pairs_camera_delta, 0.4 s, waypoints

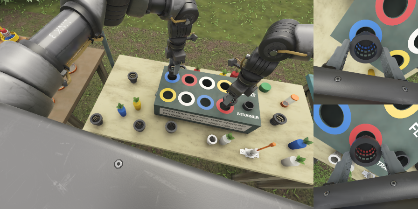R 318 -28 639, 0 49 87, 78 -55 30, 55. L 82 -180 723, 1 49 87, 26 84 -47, 57. Base. Camera 719, 0 -49 -87

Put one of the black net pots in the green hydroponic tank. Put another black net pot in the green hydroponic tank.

R: position x=-1 y=+17 z=+33 rotation rx=-0.2 ry=+0.2 rz=+0.5 grip=-2 | L: position x=-2 y=+19 z=+34 rotation rx=+0.2 ry=-0.6 rz=-0.3 grip=-2 | base forward=+0 left=+0 turn_left=+0.0
